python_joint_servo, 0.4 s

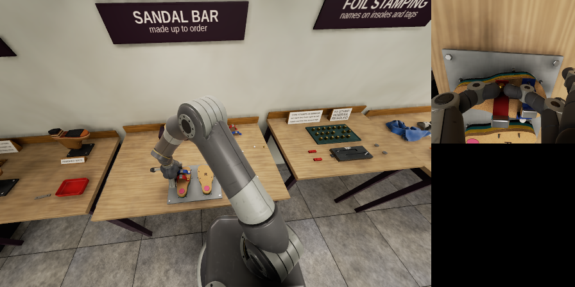R joints -36 46 15 103 -29 40 45, 430 399 882, 0 0 -100, 99 10 0, 5, tips 0 -17 159, 30 106 170, 0 11 161, -30 106 171. Torso joints 835. Base. Camera 18 156 1701, 65 -1 -76, -1 -100 0
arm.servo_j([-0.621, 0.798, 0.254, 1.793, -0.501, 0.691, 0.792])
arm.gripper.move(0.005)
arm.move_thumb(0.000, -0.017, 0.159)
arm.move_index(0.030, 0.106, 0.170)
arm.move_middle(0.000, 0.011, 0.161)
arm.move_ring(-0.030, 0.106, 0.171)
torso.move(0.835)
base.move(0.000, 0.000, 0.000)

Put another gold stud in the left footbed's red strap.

arm.servo_j([-0.623, 0.804, 0.251, 1.792, -0.501, 0.684, 0.796])
arm.gripper.move(0.000)
arm.move_thumb(0.000, -0.013, 0.157)
arm.move_middle(0.000, 0.005, 0.159)
